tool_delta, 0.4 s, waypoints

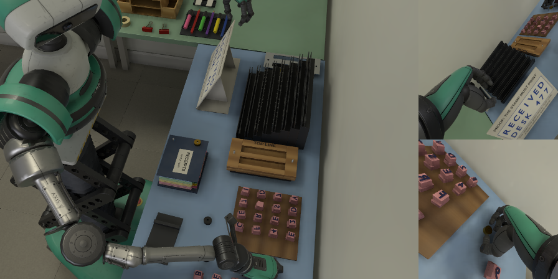R 144 1187 444, 0 100 1, 100 0 0, 18, tips 17 24 106, 17 70 108, 6 44 75, -10 40 66, -21 39 60. L 89 882 1186, 1 100 1, -83 0 56, 31, tips 15 -24 124, 24 -70 126, 6 -70 125, -10 -40 66, -21 -39 60. Base. Camera 1184, 0 79 61, 100 0 0

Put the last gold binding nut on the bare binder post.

R500500504500500500501t500500500i500499500m500500501r500500499l500500501 L500500500500500501501t500500501i500500500m500500500r500500500l500500500 B500501500
